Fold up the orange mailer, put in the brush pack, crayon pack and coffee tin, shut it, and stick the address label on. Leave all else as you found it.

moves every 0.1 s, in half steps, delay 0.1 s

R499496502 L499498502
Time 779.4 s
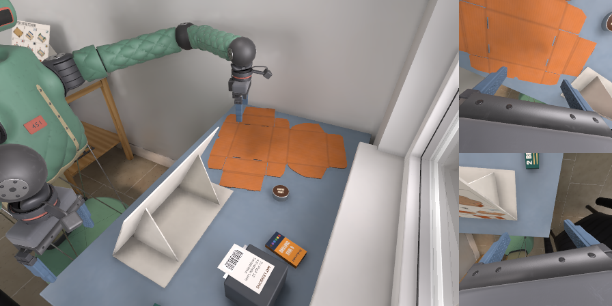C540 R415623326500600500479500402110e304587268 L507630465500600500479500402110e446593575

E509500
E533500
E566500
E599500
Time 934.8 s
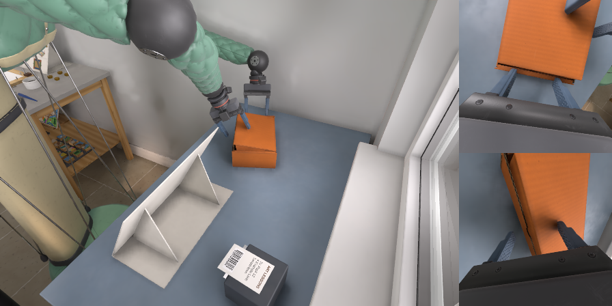C540 R502657471541591496591459491086e467529374 L523656501496590458400500510074e415576580

R494518499501500506500
R496514498501500506500e497512512
R496514498e498512514
R496510498500500504500e497512510
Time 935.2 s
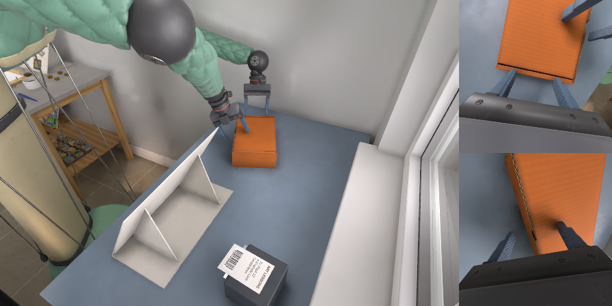C540 R502660471539592496592461491086e467531375 L523656501496590458400500510074e415576580

Re499508512
hold
hold
R497506508500504504500 L503508506512504499500
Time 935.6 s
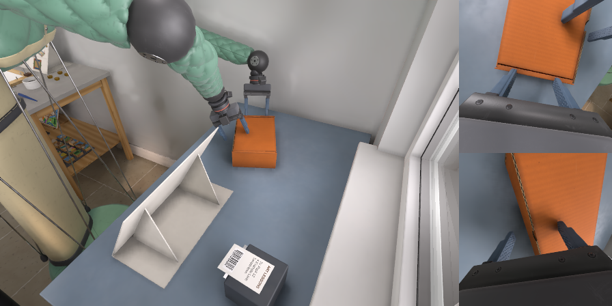C540 R502660471539592496592461491086e467531375 L523656501496590458400500510074e415576579

R498506520500508504500 L508508515524510497500
R502506532500512504500 L514508521530514497500
R502506538500514504500 L517508524530514495500
R503506542500514504500 L519508528530516495500
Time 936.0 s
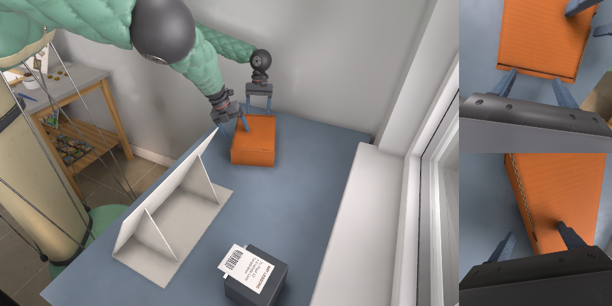C540 R502660477538592492590461482086e466534382 L526656505496597475402500519074e421571578

R503506544500514504500 L519508528530518495500
R503506542502514504500 L519508528529516493500
R502506540502514504500e491524545 L517508524525514493500
R502506534503512506500e493518543 L514508521515512494500
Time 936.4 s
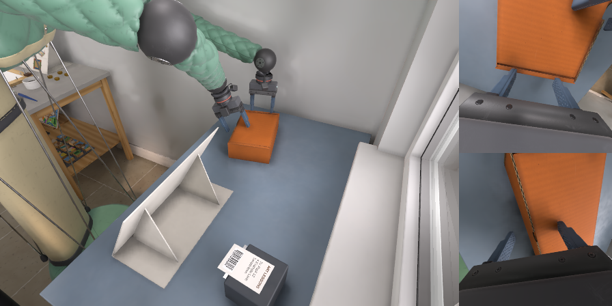C540 R504661486537592487587460471086e466537391 L531656510498600495405500531074e426567575

R501506528503508506500 L510510519508510497500
R498506516 L505510511
hold
R496506502502498504500 L498510502502500500500
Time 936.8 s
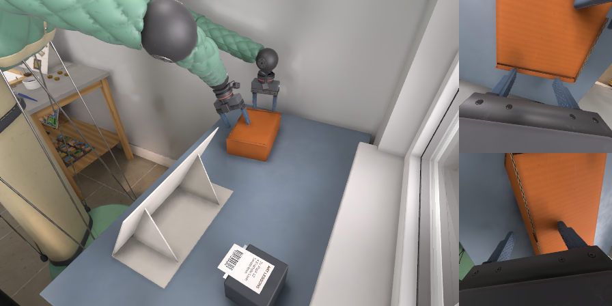C540 R504661489537592486586461466086e465538395 L532656512499600498407500536074e427566575

hold
R496500502 L498504502
R496468502 L498472502
R498430496502496504493 L498436498502500500476e513476509
R494414464502494498500 L493432473502500498500e518478498
R484418433501492494488 L488452445502498498460e519494476
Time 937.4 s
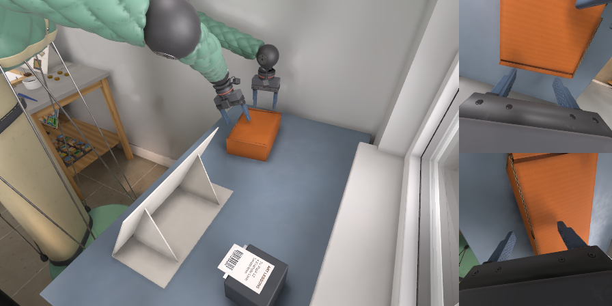C540 R505651489536592487587462468085e468530388 L533648512499600498407500536074e428562578

R483424419501490492500 L487466435502498498460e522502465
R487426417501490490494e505444421 L490468433502500498460
R487430421499490490500e502444429 L493472436500500498467
R489428423499490490494e498444424 L494474442500498498500
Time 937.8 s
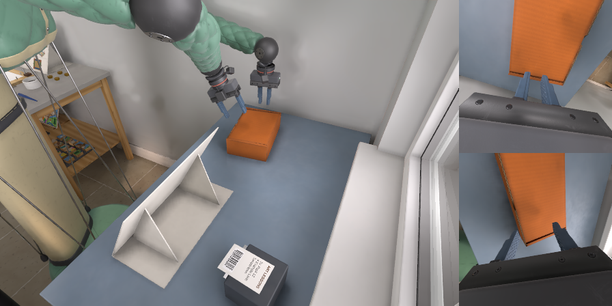C540 R501635472543590491586456474067e470515368 L530641498501600499406501535001e431561574

R488430427499490492500e491452420 L494484468500498498500
R488428425501490492494e487448419 L497492488
R487428423501490490500e483446419
R485426421499490490494e476450414
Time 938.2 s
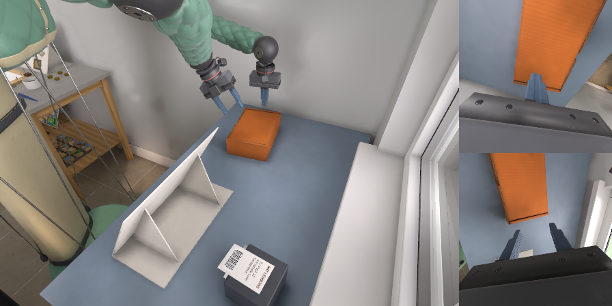C540 R499617453551586495584449481055e467502349 L530638492502600499406502534000e432562573

R485428421499490490500e473452419
R487430421501492490494e469450421
R487428421501490492500e462450414
R487430423501490492497e456452414 Le508498483
